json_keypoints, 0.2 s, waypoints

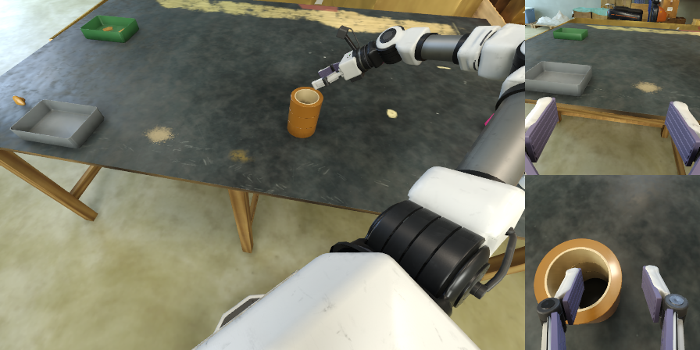R 577 -578 190, 65 38 -65, 51 -86 0, 56. L 578 324 250, 80 -59 -7, -59 -80 -1, 96. Camera 113 -41 637, 47 -31 -83, -56 -83 0
{"right": {"points": [498.0, -623.8, 267.8, 557.3, -545.0, 189.6, 595.7, -610.6, 189.6]}, "left": {"points": [482.0, 394.7, 258.4, 543.7, 276.9, 249.4, 612.8, 370.1, 250.4]}}

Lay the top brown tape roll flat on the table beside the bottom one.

{"right": {"points": [511.8, -614.6, 239.0, 570.6, -536.3, 159.9, 609.0, -601.9, 160.1]}, "left": {"points": [482.5, 395.0, 257.9, 544.2, 277.2, 248.9, 613.3, 370.4, 249.9]}}
